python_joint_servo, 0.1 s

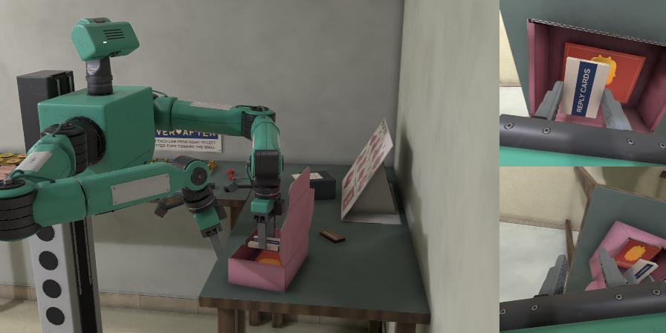R joints 88 76 -88 127 -94 72 -155, 490 -317 146, 24 21 -95, -45 89 8, 44. L joints 87 -1 -92 77 -92 86 -110, 570 -141 99, 0 -2 -100, 14 99 -2, 53. Torso joints 590. Base. Camera 843 -1487 714, -22 93 -29, 97 23 -1
right.servo_j([1.527, 1.322, -1.533, 2.211, -1.640, 1.258, -2.702])
right.gripper.move(0.044)
left.servo_j([1.521, -0.021, -1.610, 1.339, -1.612, 1.504, -1.918])
left.gripper.move(0.053)
torso.move(0.590)
base.move(0.000, 0.000, 0.000)

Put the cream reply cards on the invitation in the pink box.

left.servo_j([1.504, -0.027, -1.622, 1.328, -1.625, 1.489, -1.921])
left.gripper.move(0.048)
